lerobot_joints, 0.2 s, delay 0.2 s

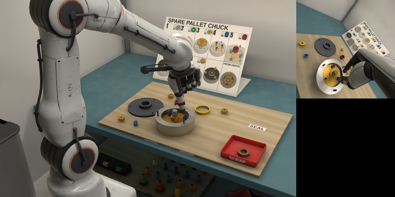R joints 16 0 125 35 35 -89, 567 -56 111, 6 -12 -99, 88 48 0, 5, tips 21 47 177, 23 84 179, 9 62 97, -14 59 85, -30 57 77. Torso joints 481. Base. Camera -450 -595 776, 72 49 -49, 53 -85 -6
{"j1.pos": 15.9, "j2.pos": 0.0, "j3.pos": 124.8, "j4.pos": 34.8, "j5.pos": 34.7, "j6.pos": -89.4, "grip.pos": 3, "thumb_x.pos": 21.0, "thumb_y.pos": 47.0, "thumb_z.pos": 177.0, "index_x.pos": 22.5, "index_y.pos": 83.7, "index_z.pos": 178.8, "middle_x.pos": 9.5, "middle_y.pos": 62.3, "middle_z.pos": 96.6, "ring_x.pos": -13.8, "ring_y.pos": 58.6, "ring_z.pos": 85.3, "little_x.pos": -30.4, "little_y.pos": 56.8, "little_z.pos": 77.2, "t1.pos": 481.3, "forward.pos": 0.0, "left.pos": 0.0, "turn_left.pos": 0.0}

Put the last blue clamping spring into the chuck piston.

{"j1.pos": 13.6, "j2.pos": -2.0, "j3.pos": 125.6, "j4.pos": 33.6, "j5.pos": 42.4, "j6.pos": -95.9, "grip.pos": 16, "thumb_x.pos": 21.0, "thumb_y.pos": 35.6, "thumb_z.pos": 176.4, "index_x.pos": 21.4, "index_y.pos": 96.6, "index_z.pos": 178.2, "middle_x.pos": 8.6, "middle_y.pos": 61.1, "middle_z.pos": 103.8, "ring_x.pos": -13.7, "ring_y.pos": 57.1, "ring_z.pos": 91.3, "little_x.pos": -29.4, "little_y.pos": 54.7, "little_z.pos": 80.9, "t1.pos": 481.3, "forward.pos": 0.0, "left.pos": 0.0, "turn_left.pos": 0.0}
